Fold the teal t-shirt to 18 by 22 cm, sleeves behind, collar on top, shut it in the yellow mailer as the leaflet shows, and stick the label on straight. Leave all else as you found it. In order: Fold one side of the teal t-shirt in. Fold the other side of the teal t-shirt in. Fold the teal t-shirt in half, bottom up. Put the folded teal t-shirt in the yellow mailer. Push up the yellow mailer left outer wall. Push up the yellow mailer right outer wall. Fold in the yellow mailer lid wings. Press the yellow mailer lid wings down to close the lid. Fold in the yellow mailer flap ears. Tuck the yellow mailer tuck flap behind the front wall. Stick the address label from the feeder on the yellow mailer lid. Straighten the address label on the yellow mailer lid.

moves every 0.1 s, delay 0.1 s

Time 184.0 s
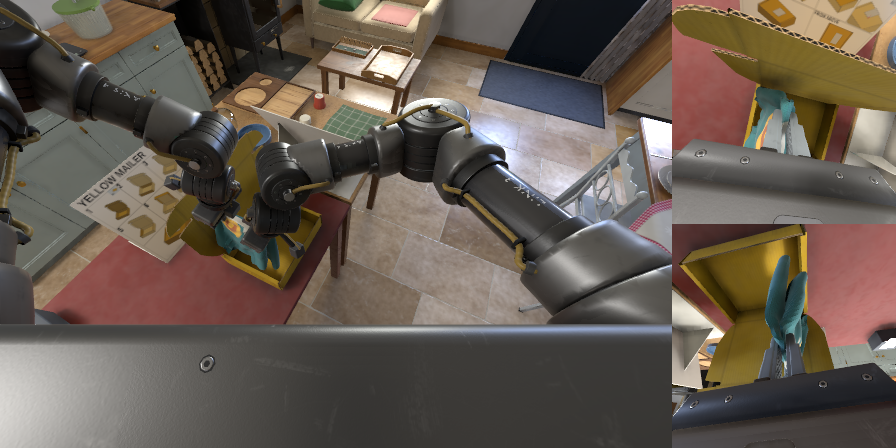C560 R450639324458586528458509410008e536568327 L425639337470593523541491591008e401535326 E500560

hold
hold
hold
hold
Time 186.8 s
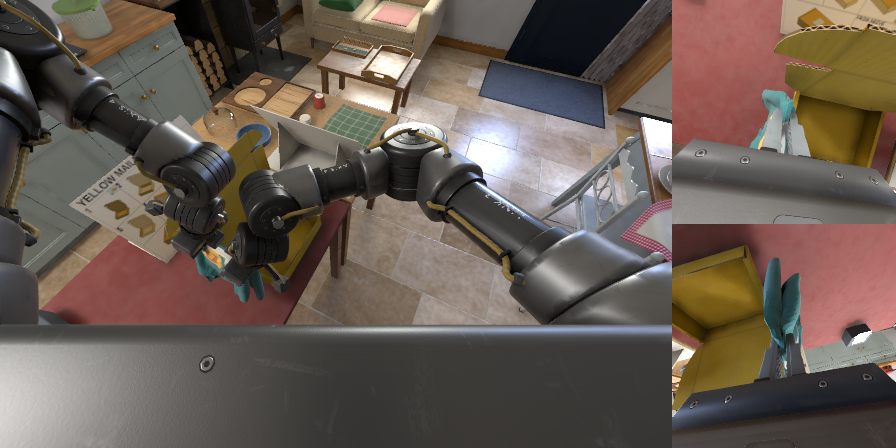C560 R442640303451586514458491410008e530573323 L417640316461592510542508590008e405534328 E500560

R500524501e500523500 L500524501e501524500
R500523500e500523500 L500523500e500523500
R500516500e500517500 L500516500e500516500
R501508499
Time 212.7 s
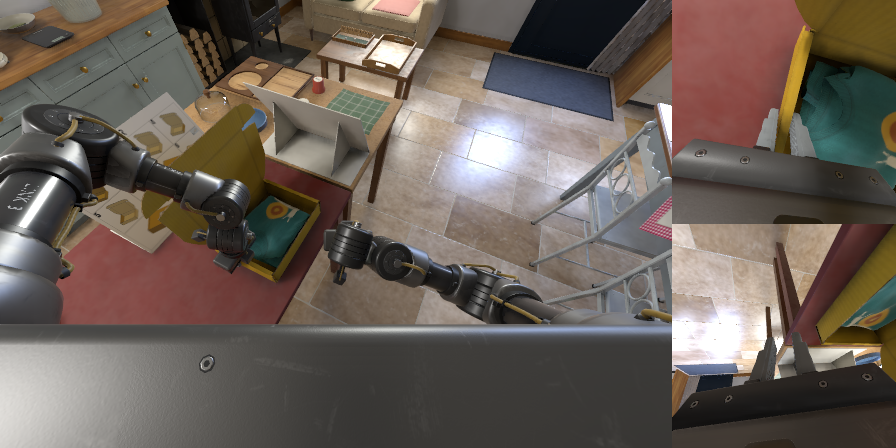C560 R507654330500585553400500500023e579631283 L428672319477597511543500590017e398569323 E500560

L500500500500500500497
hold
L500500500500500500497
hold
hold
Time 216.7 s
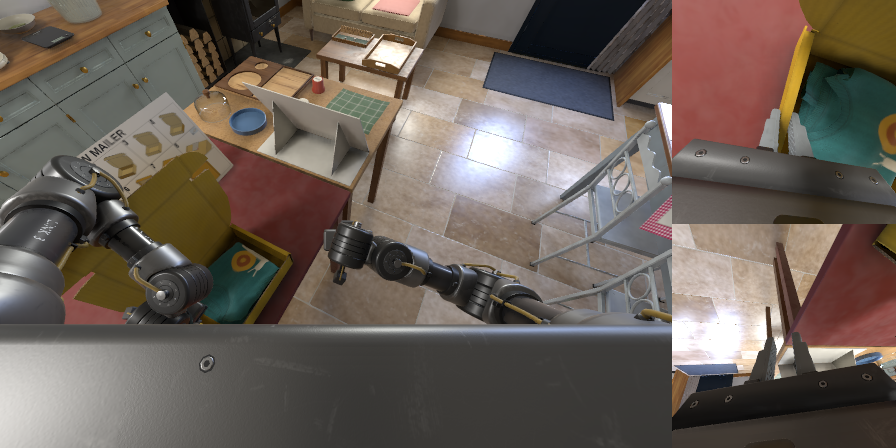C560 R506654330500585553400500500023e578631283 L407672274477597512543499590013e389584313 E500560

R498488500e498491500 L498501497499499501500e493496493
R499485500e499483497 Le482491484
R499483500e501477498 L499501499500499500500e475486477
R500481499e502477500 Le475486477
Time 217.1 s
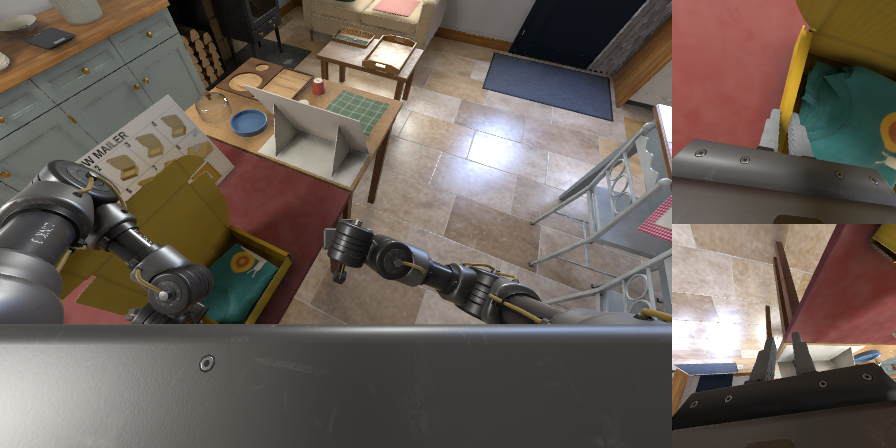C560 R506653330500585553400500500023e578631283 L407675273476597511543500590013e386586310 E500560

R500480499e500478500 Le480486479
R500480500e500479500 Le484486481
R500480501e500479500 Le487486484
R500481501e501479500 Le491487486
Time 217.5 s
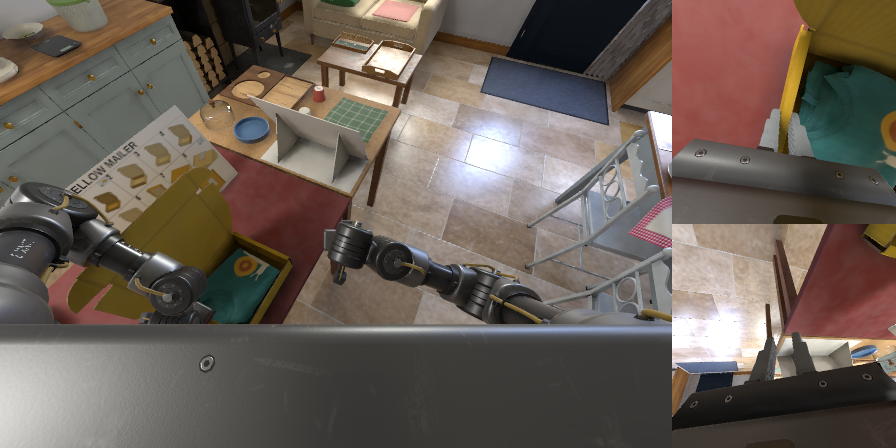C560 R506654330500585553400500500023e578630283 L407686273476597511543500591013e377589301 E500560

R500484500e501482500 L500499501e494488490
R500488500e500486500 Le496491493
R501491500e500491500 Le498494496
R501494500e500494500 L501499500
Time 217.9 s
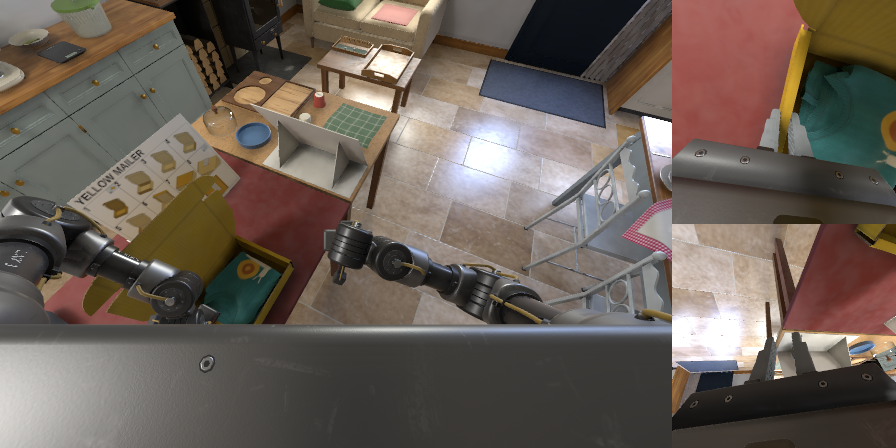C560 R507654330500585553400500500023e579631283 L407692273476597511542500591012e375592298 E500560

Re500498500
hold
hold
hold
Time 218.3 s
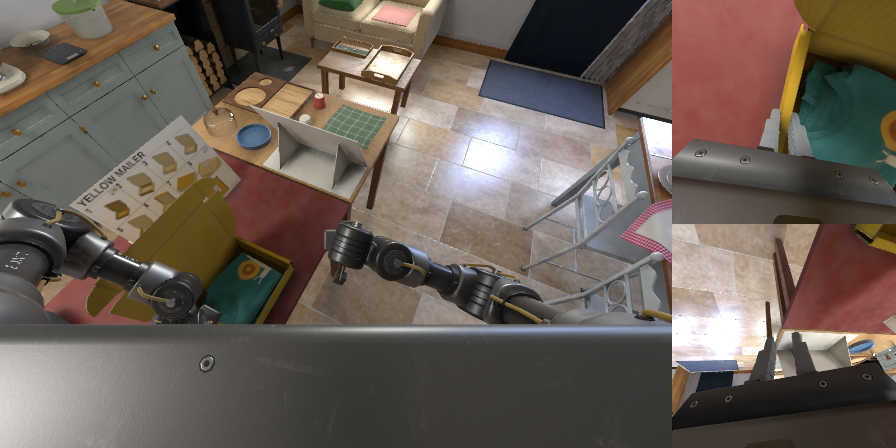C560 R507654330500585553400500500023e579631283 L407693273477597511542500591012e375592298 E500560

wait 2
L500499500500500500510
L500499500500500500507
hold
R500500500
L500500500500500500510
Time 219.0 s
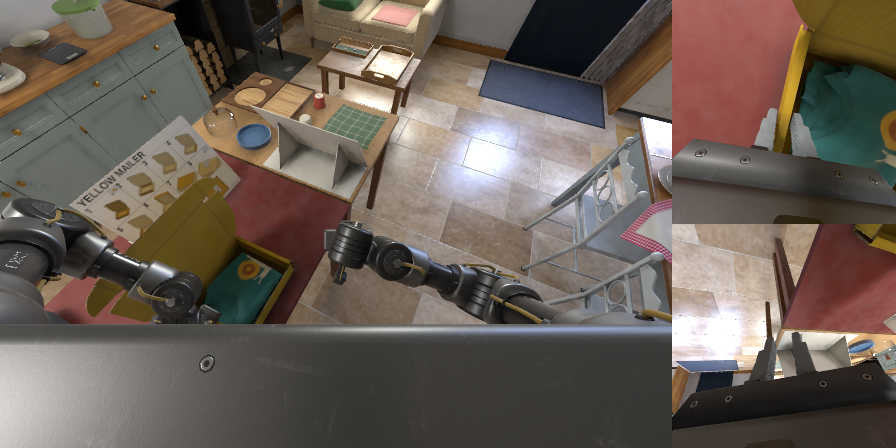C560 R507654330500585553400500500023e579631283 L407693273477597511542500591019e375592298 E500560

hold
hold
hold
L500499499
L501494500e497500496
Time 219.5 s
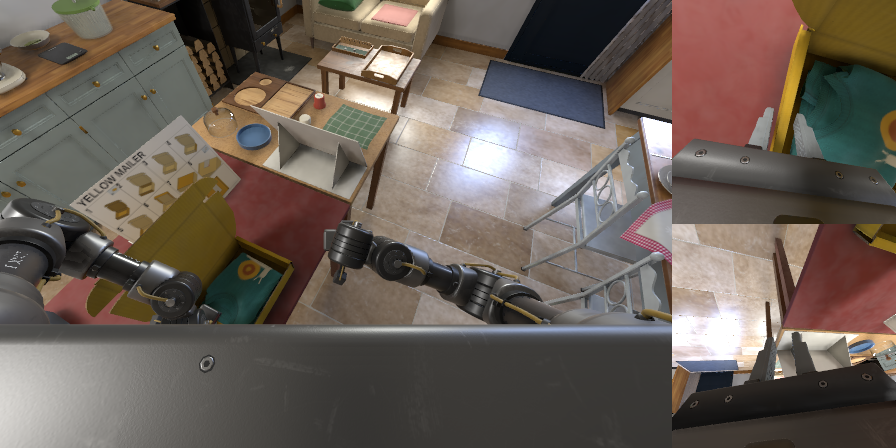C560 R507654330500585553400500500023e579631283 L407693273477597511542500591029e375592298 E500560

L501487501e495500495
L501480502e498499498
L502477503
L502475503
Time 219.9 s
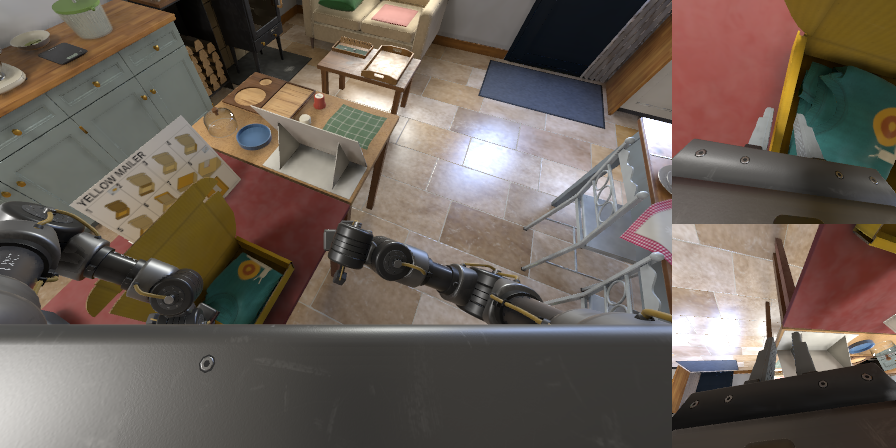C560 R507654330500585553400500500023e579631283 L407688274477597511542500591029e374592296 E500560

L502476504
L501478503e520490524
L500482503e523488526
L499489502e517490518
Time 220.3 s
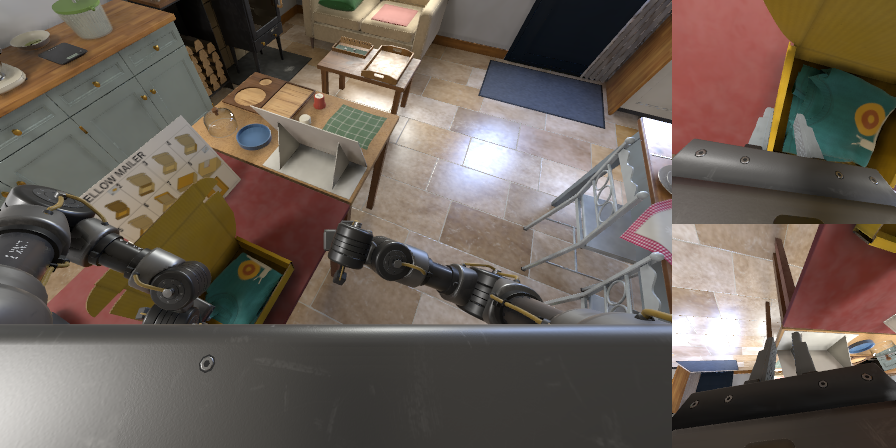C560 R507654330500585553400500500023e579631283 L408678275477597511542500591029e379589304 E500560

hold
L500500499
hold
hold
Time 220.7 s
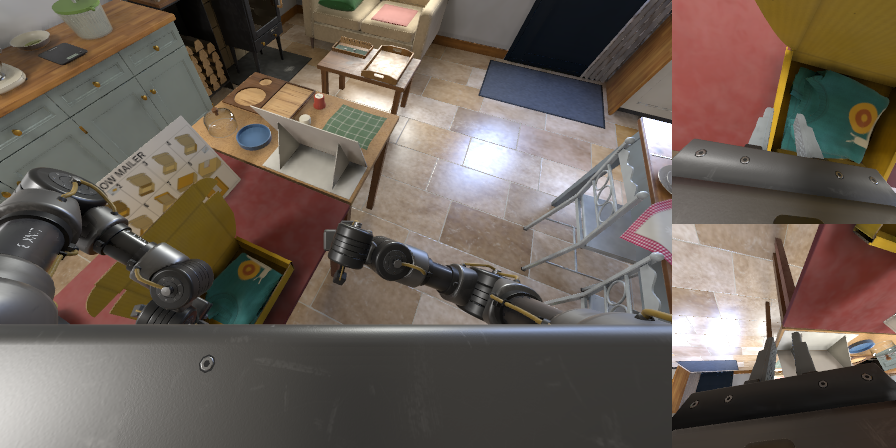C560 R507654330500585553400500500023e579631283 L408676275477597511542500591029e384586309 E500560

B500500501
B500500507
B500500516
B500500526
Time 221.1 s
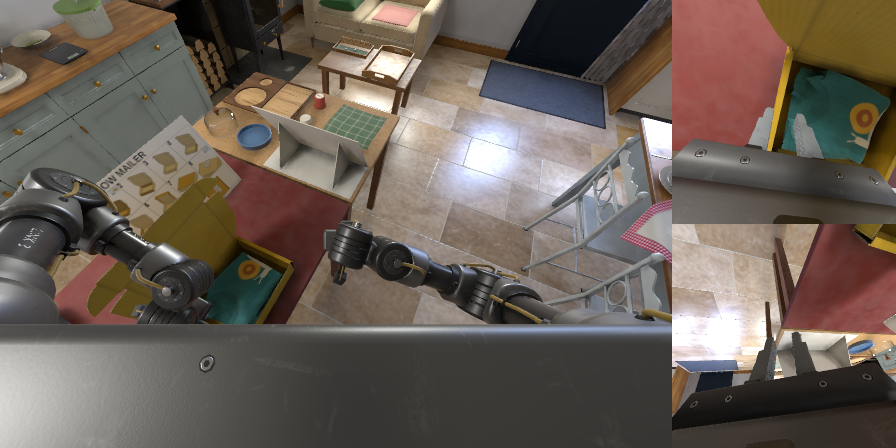C560 R506655330500585553400500500023e578631284 L408676275476597511542500591029e383586307 E500560

B500500534
R498500500 L499500499 B500500542
B500500549
B500500555
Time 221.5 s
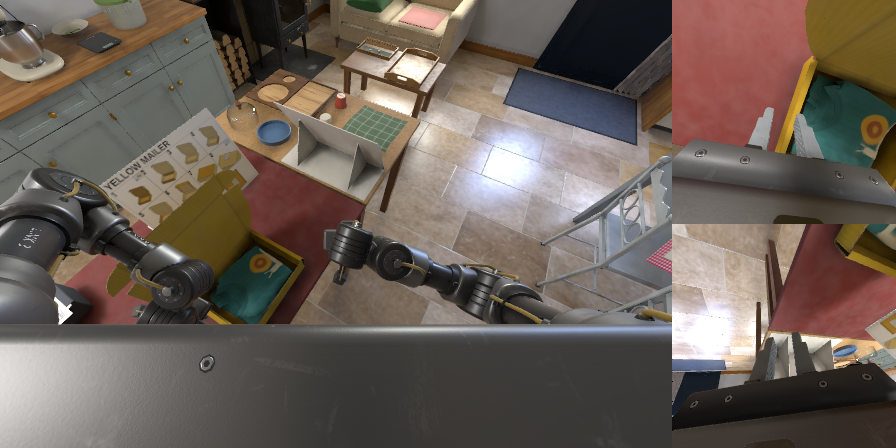C560 R506655330500585553400500500023e577631285 L408676275477597511542500591029e382587306 E500560

L499500499500499500500 B500500562
R499499499 L499500499 B500500567
B500500574
B500500577
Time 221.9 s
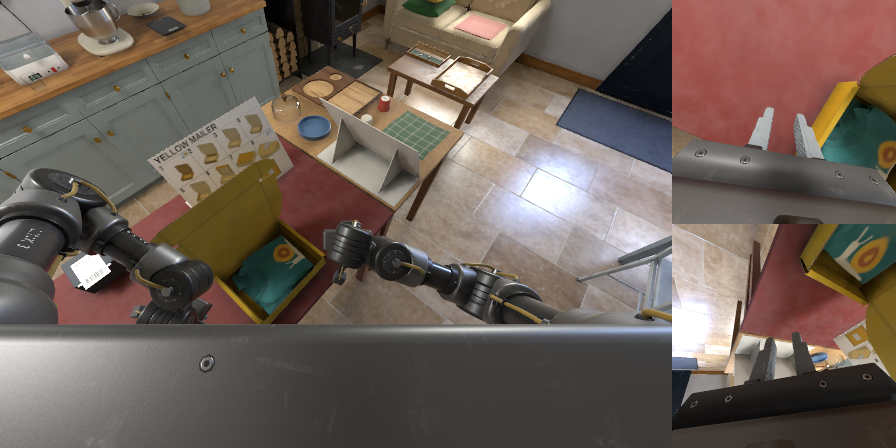C560 R506654330500585553400500500023e576631286 L408676275476597511541500591029e381586305 E500560

B500500579
B500500582
B500500584
B500500583
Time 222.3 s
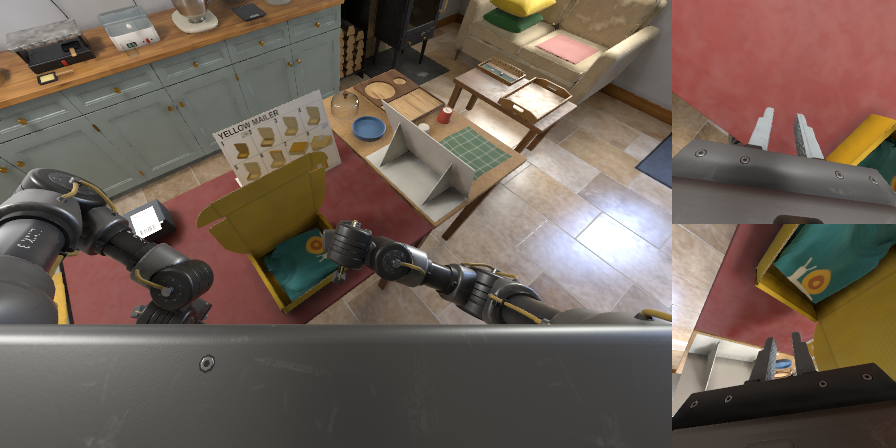C560 R506654330500585553400500500023e576631286 L408676275476597511542500591029e380586304 E500560

B500500582
R500500500 B500500580
B500500578
B500500575
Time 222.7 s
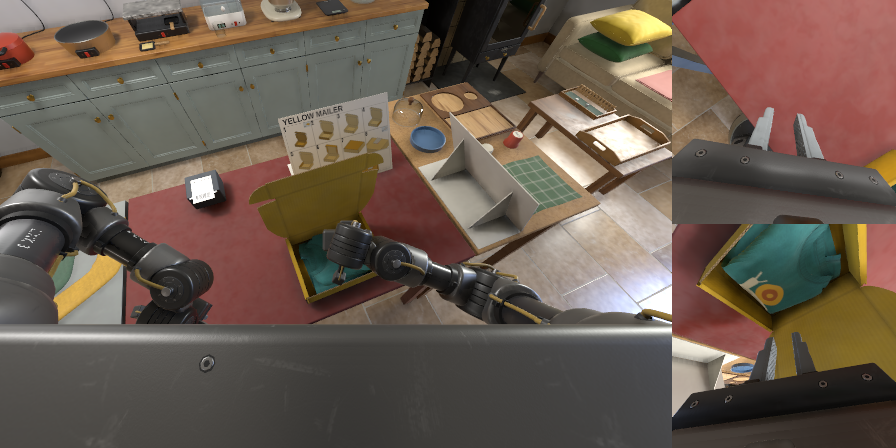C560 R506654330500585553400500500023e577631286 L408676275477597511542500591029e381586305 E500560

B500500569
B500500565
B500500558
B500500551
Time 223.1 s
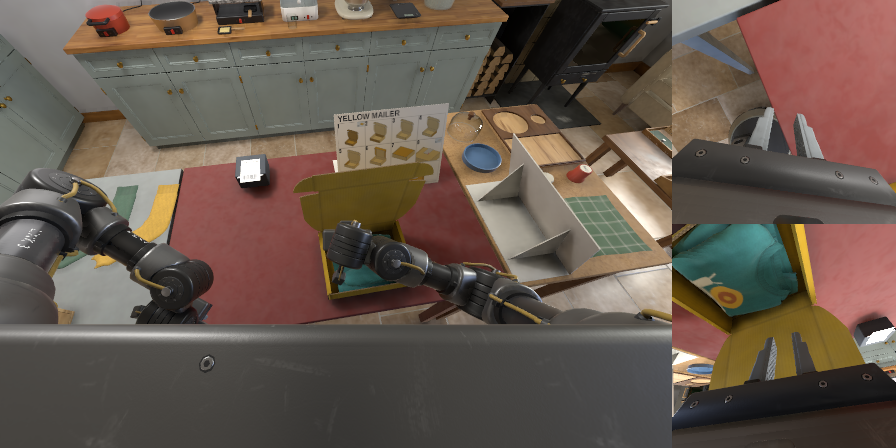C560 R506654330500585553400500500023e578631283 L408676275477597511542500591029e383586308 E500560

B500500545
R501500500 B500500536
B500500528
R502500500 L501500501 B500500520
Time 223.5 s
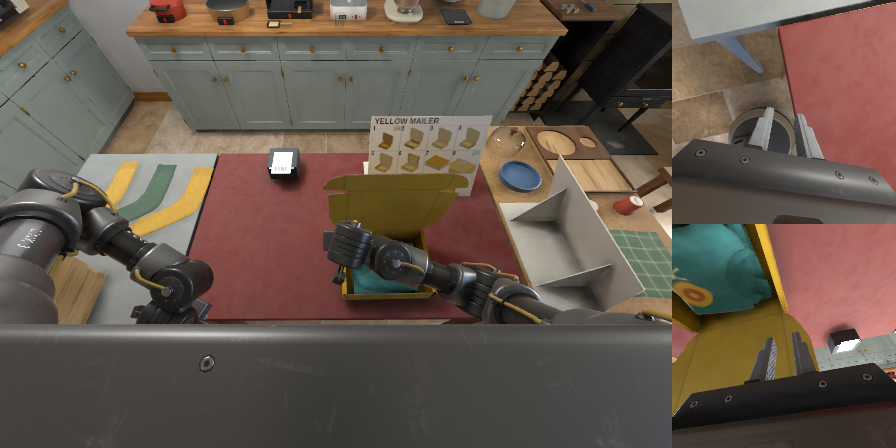C560 R506654330500585553400500500023e578631284 L408676275477597511542500591029e383586307 E500560

B500500511
hold
hold
B499500500
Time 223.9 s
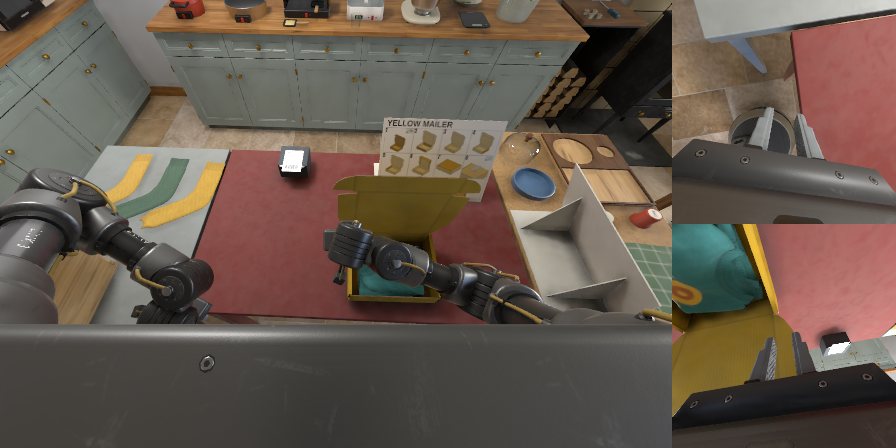C560 R507654330500585553400500500023e579631283 L408676275477597511542500591029e383586308 E500560

B492500500
B478500500
B462500500
B451500500
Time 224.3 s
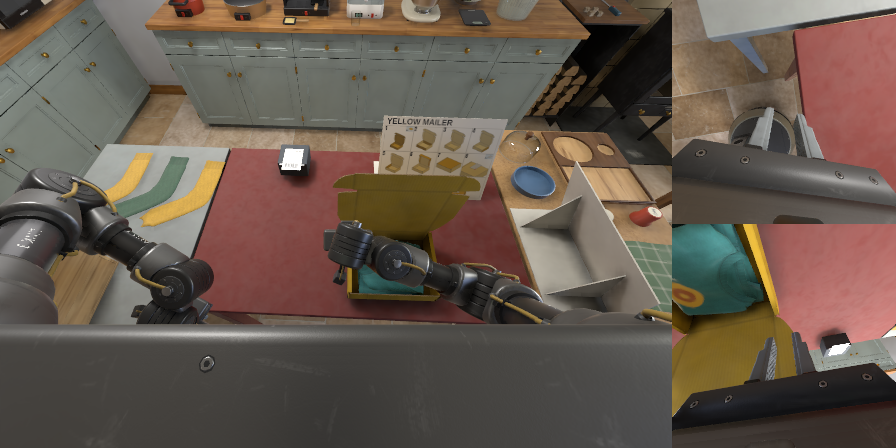C560 R507655329500585552400500500023e579631278 L408676274477597510542501591029e383586303 E500560

B447500500
B449500499
B458500499
B473500499
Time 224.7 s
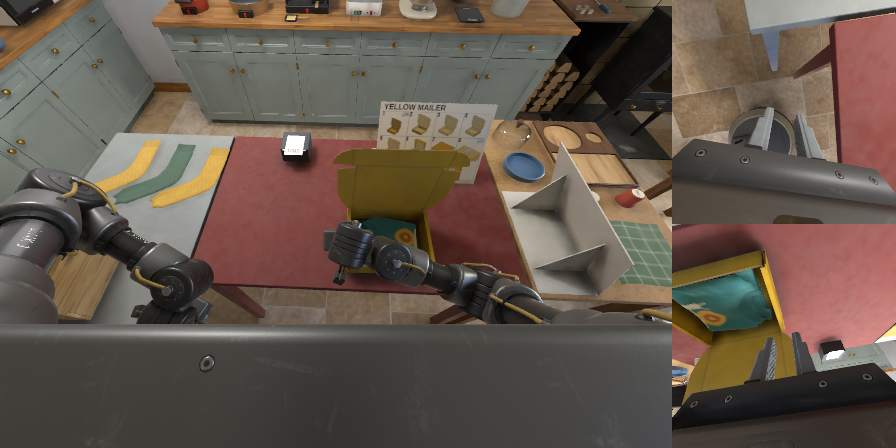C559 R506654331500585553400500500023e579631283 L408676276476597511541500591029e383587309 E500560

hold
hold
hold
hold
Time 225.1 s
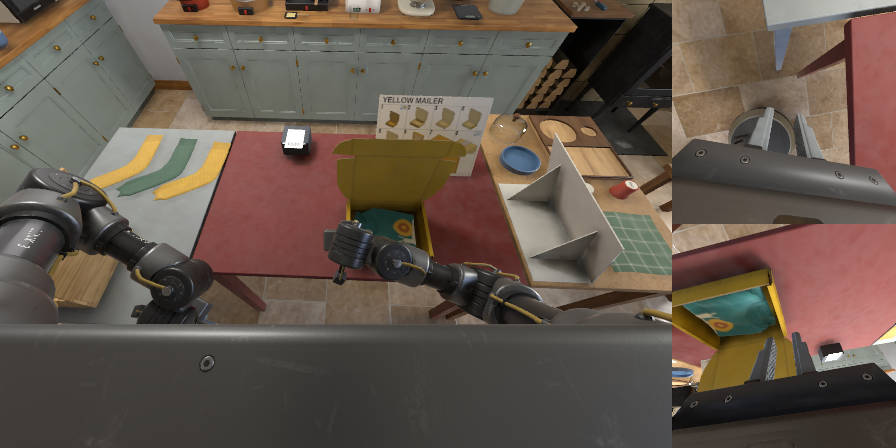C560 R507654330500585553400500500023e579631283 L408676275477597511542500591029e383586308 E500560

hold
R502499498
R513503506499500500500
R525508514497500500503
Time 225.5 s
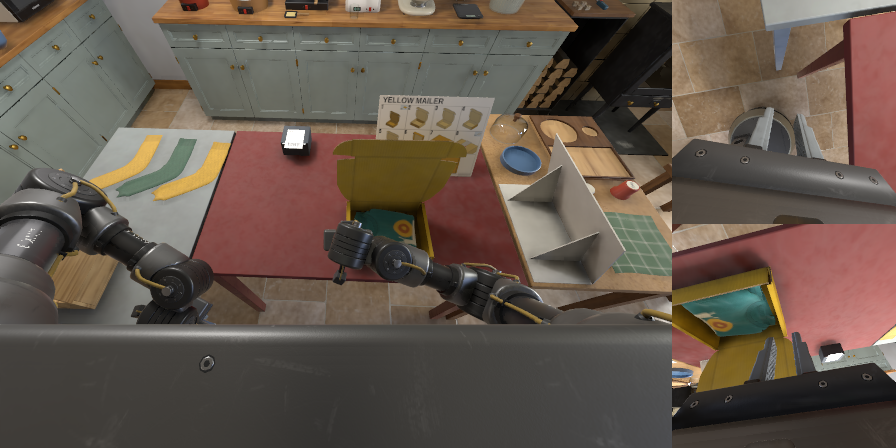C560 R507654331500585553400500500023e580631283 L408676276477597511542500591029e383586309 E500560

R534511518496501500500
R537512518496501500504
R539512517496500500500
R539512517495500500500
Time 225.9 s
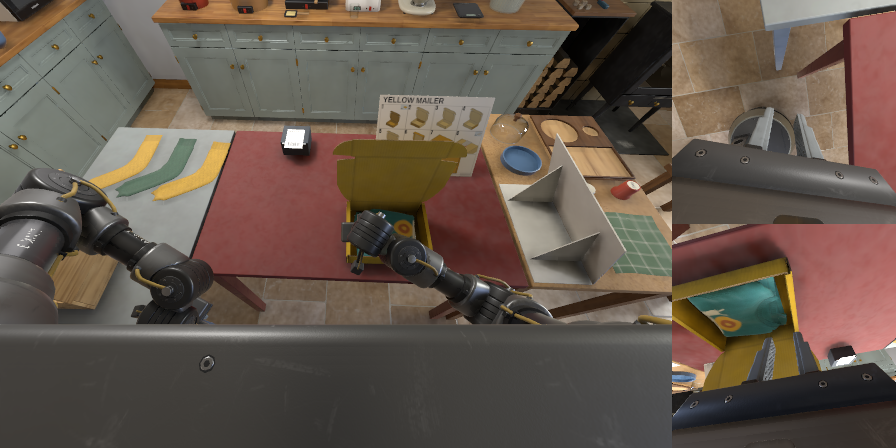C560 R521659337500588548400500501027e583636270 L408676275476597511542500591029e383586308 E500560

R540513518495501500500
R541514518495501500504
R540515517496501499500
R540515516495501499500
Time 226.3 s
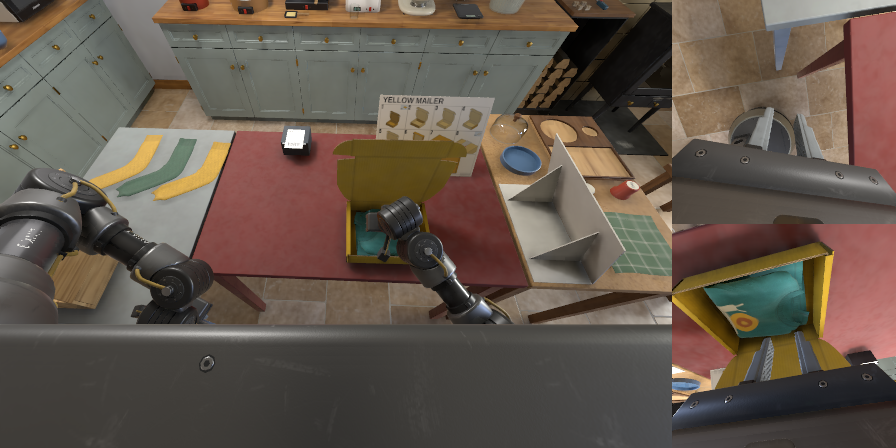C560 R538665345500591541400499501031e576640259 L408676275477597511542500591029e383586308 E500560

R540515515495500500500
R539515513495500500500
R537515512495500499500
R535515513495500499503
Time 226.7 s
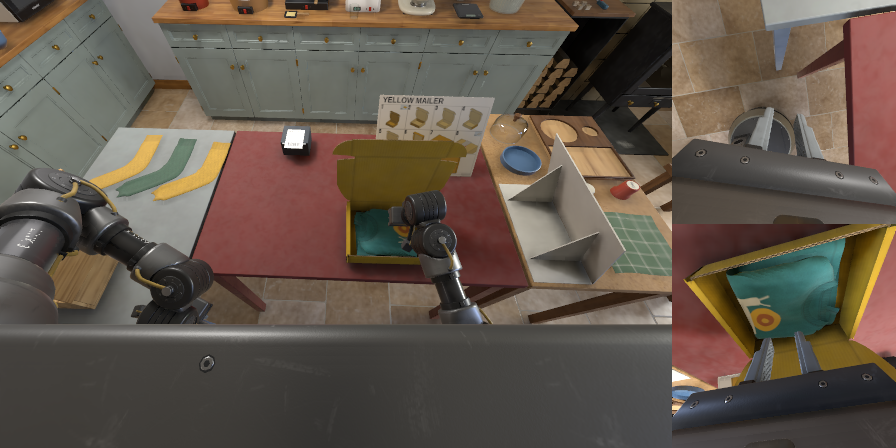C560 R554671350500594534400500501031e567641259 L408676275476597511542500591029e383586309 E500560

R534515511495500500500
R532515510495500500504
R530514508495501500500
R528513507496501500500
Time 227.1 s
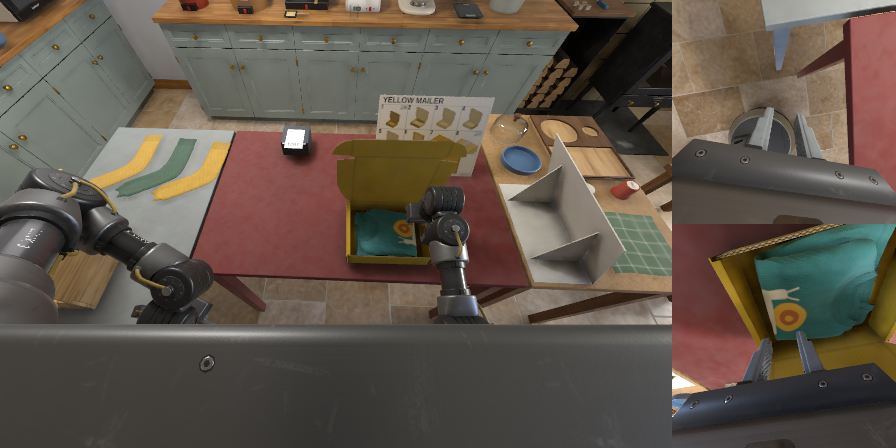C560 R568678355500596527400500501035e565639265 L408676275476597511542500591029e383586308 E500560

R525512506496500500500
R521511505496500499500
R513507503
hold
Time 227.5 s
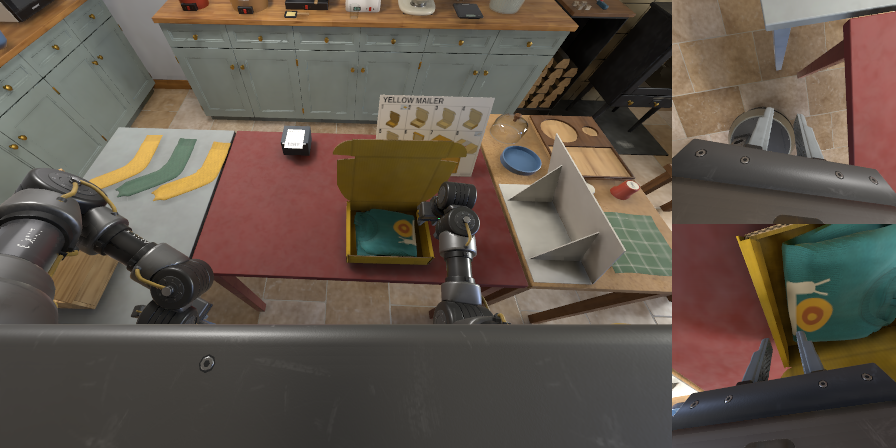C560 R577682357500598521400500502035e566638269 L408676275476597511542500591029e383586308 E500560

hold
hold
hold
R501506501
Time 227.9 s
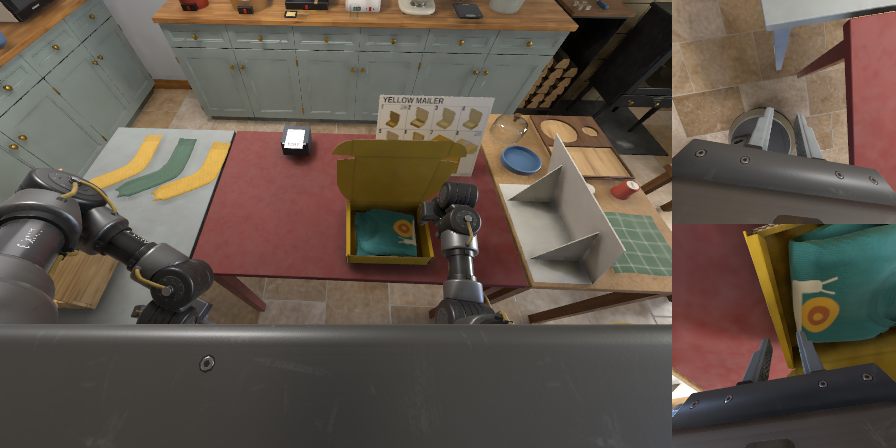C560 R578683357501598521400500502035e567638269 L408676275476597511542500591029e383586308 E500560

R502513501500500500497
R502517501
R502519501
R502518501
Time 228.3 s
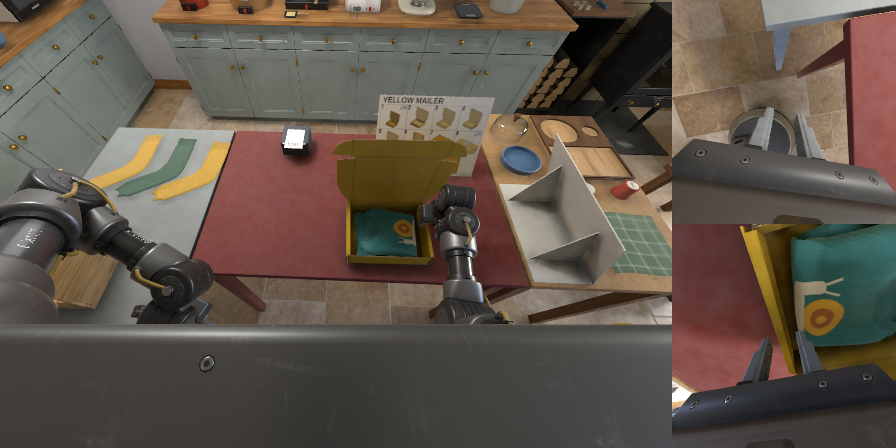C560 R578688358501598521400500502032e567638269 L408676275476597511542500591029e383586308 E500560

R502515501
R501509500
hold
hold
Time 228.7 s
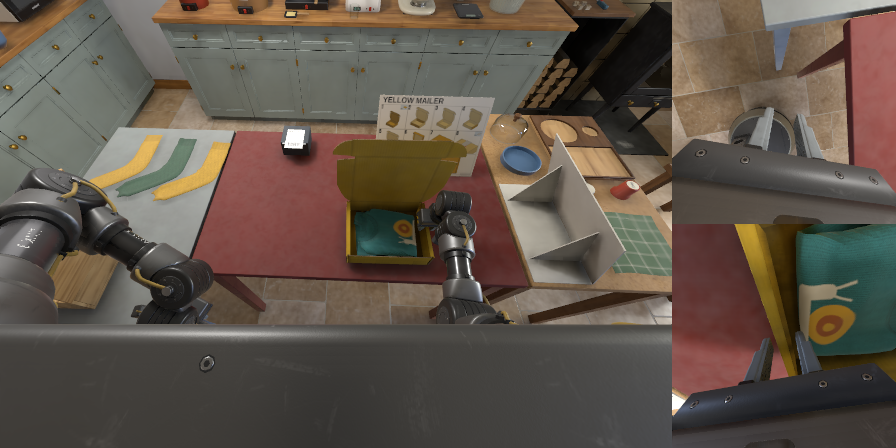C560 R579693358501598521400500502032e567638269 L408676275476597511542500591029e383586308 E500560

hold
R500500500500500501497
R500500500500500501496
hold
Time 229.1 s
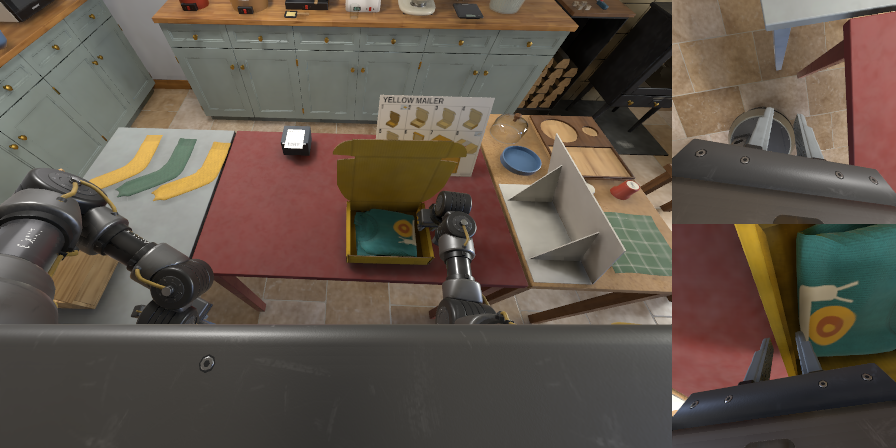C560 R579693358500598521400500502031e567638269 L408676275476597511542500591029e383586308 E500560

R500500500500500500497
hold
R500500500500500500497
hold
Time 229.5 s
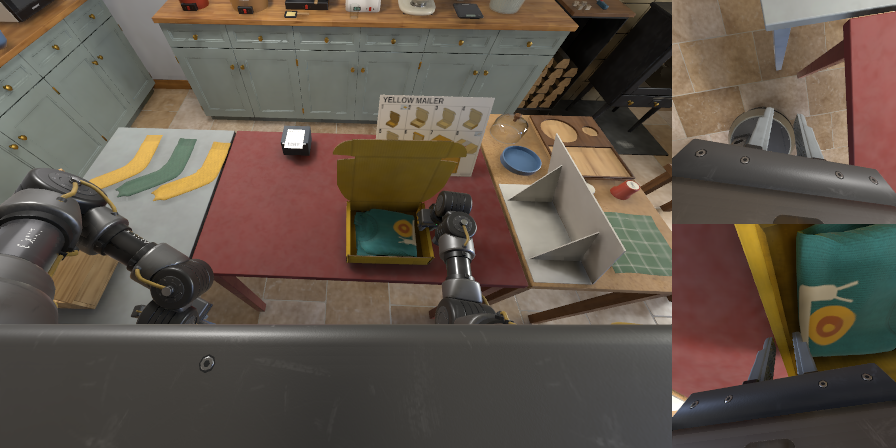C560 R579693358500598521400499502022e567638270 L408676275476597511542500591029e383586308 E500560

R500499500500500500497
hold
R500500500500500500497
hold
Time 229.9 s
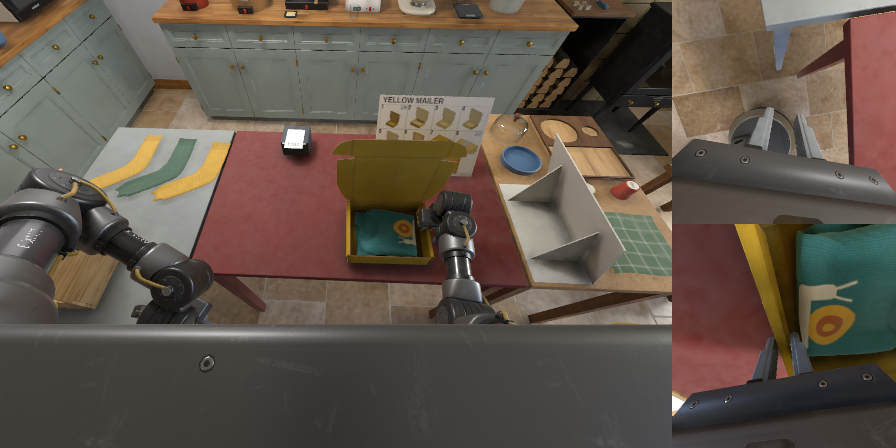C560 R579693358500598521400499502016e567638270 L408676275476597511542500591029e383586308 E500560

R500500500500500500497
hold
R500500500500500500497
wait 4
R495500500
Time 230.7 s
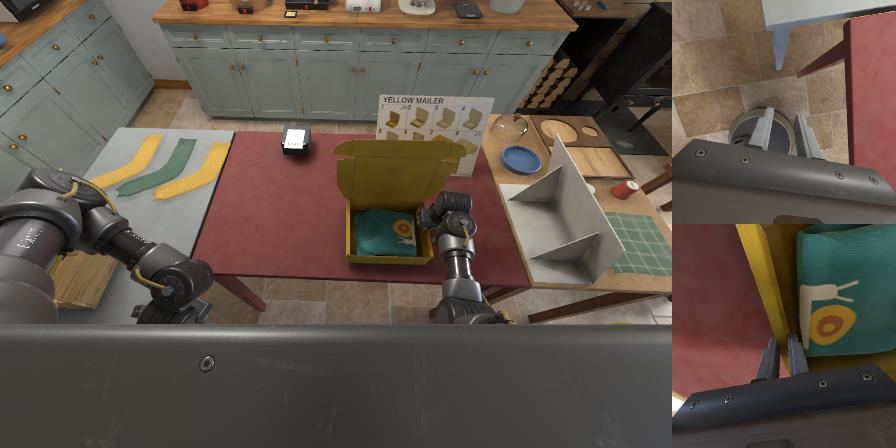C560 R579693358500598521400499502013e567638270 L408676275476597511542500591029e383586308 E500560

R490500500
R485500500
R483500500
R481499500
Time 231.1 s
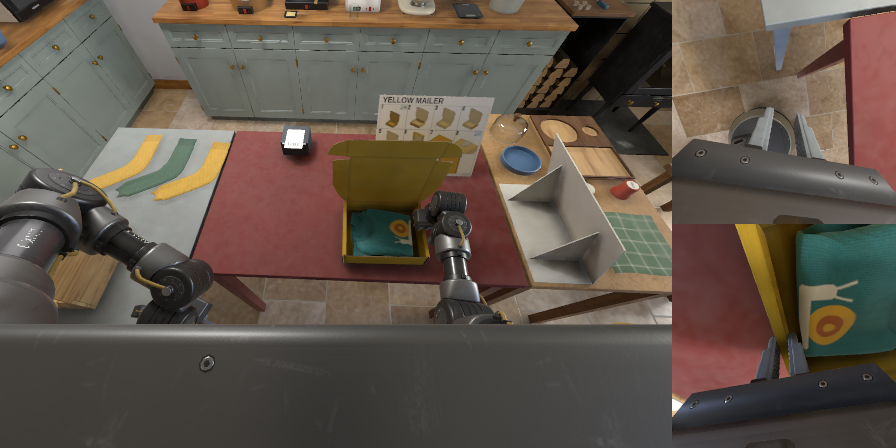C560 R574693358500598521400500502013e566638269 L408676275476597511542500591029e383586308 E500560

R480499500
R478499501
R478500501
R477500501
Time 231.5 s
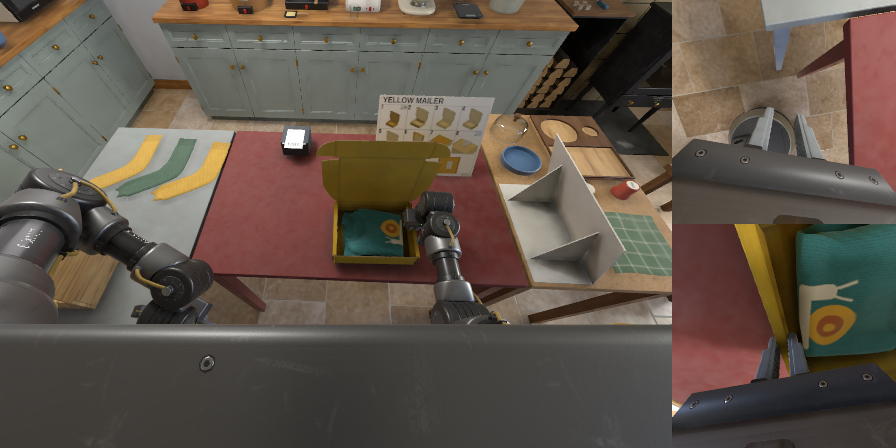C560 R565693358500598521400500502013e564638269 L408676275476597511542500591029e383586308 E500560

R476499500
R475499500
R476499500
R476500501500500499500
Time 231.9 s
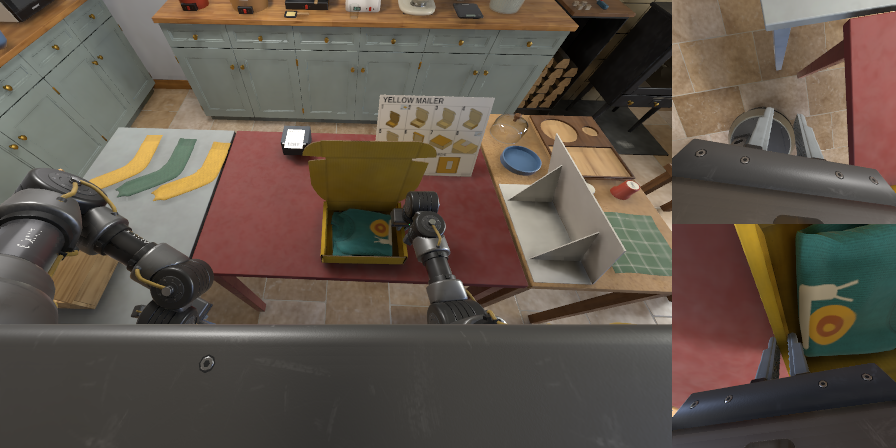C560 R555693358500598521400500502013e562638269 L408676275476597511542500591029e383586308 E500560

R476500500
R477500500
R477499500
R478499500
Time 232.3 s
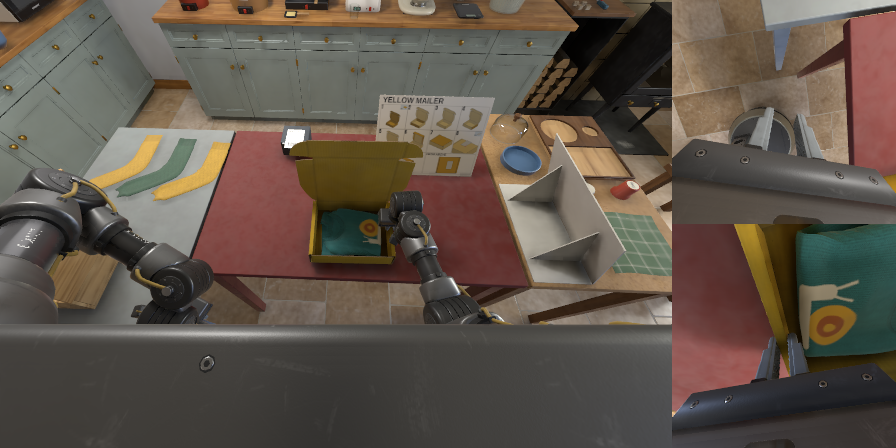C560 R545693358501598521400501502013e560637271 L408676275476597511542500591029e383586308 E500560

R480499500
R481500500
R483500501
R485499500
